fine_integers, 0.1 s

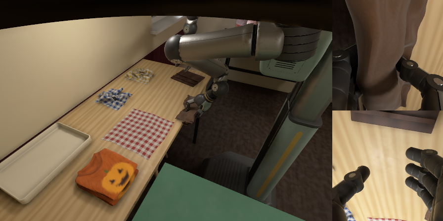R 529 -165 922, 14 -1 -99, -99 3 -15, 48, tips 0 -34 145, 23 32 146, 0 32 147, -23 32 147. L 380 73 786, 56 -2 -83, 83 0 56, 9, tips 0 15 144, 23 -12 146, 0 -12 146, -23 -11 146. Base. Camera 173 842 1446, 32 -70 -64, -91 -42 1
52930,-16496,92177,-21153,21832,-1654,4838,0,-3390,14501,2303,3219,14634,0,3218,14653,-2303,3232,14650,37970,7317,78594,18835,18699,5631,900,0,1481,14377,2303,-1190,14597,0,-1189,14635,-2303,-1114,14610,0,0,0

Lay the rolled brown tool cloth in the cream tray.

52940,-16480,92177,-21156,21834,-1660,4887,0,-3399,14504,2303,3199,14636,0,3210,14654,-2303,3196,14651,37951,7330,78523,18851,18727,5594,610,0,1335,14382,2303,-1154,14578,0,-1122,14599,-2303,-1083,14581,-2,-1,0
